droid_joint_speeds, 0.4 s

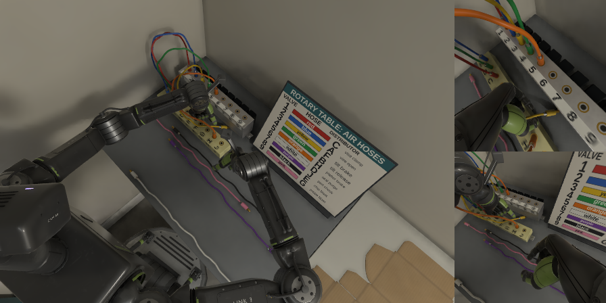R joints 83 49 -79 107 90 -68 74, 457 -95 172, -40 53 -75, 88 1 -47, 13, tips 15 27 125, 16 67 126, 6 44 74, -10 40 66, -21 39 59. L joints 67 7 -54 55 41 -95 111, 626 59 64, 0 -51 -86, -30 -82 49, 8, tips 15 -30 125, 15 -63 125, 6 -44 75, -10 -40 66, -21 -39 60. Torso joints 456. Base. Camera 178 -307 1034, 35 23 -91, 57 -82 1

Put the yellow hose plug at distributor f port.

[0.00, 0.00, 0.00, 0.00, 0.00, 0.00, 0.00, 0.86, 0.000, 0.000, 0.000, 0.000, 0.000, 0.000, 0.000, 0.000, 0.000, 0.000, 0.000, 0.000, 0.000, 0.000, 0.000, -0.06, -0.05, -0.06, -0.08, -0.03, 0.15, -0.18, 0.91, 0.000, 0.000, 0.000, 0.000, 0.000, 0.000, 0.000, 0.000, 0.000, 0.000, 0.000, 0.000, 0.000, 0.000, 0.000, 0.000, 0.000, 0.000, 0.000]
